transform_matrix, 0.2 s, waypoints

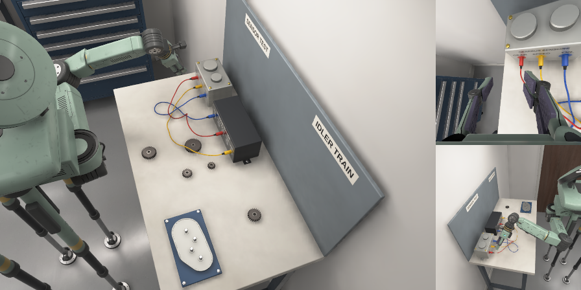R 643 396 154, 42 40 -82, 9 -91 -40, 60. Base. Camera 413 -673 1073, 22 54 -81, 94 -33 4
matrix: 0.904 0.088 0.418 0.643 -0.096 -0.912 0.399 0.396 0.417 -0.401 -0.816 0.154; gripper: 0.060
base: 0.000 0.000 0.000

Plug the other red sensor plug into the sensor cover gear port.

matrix: 0.909 0.091 0.406 0.614 -0.094 -0.906 0.414 0.396 0.406 -0.414 -0.815 0.154
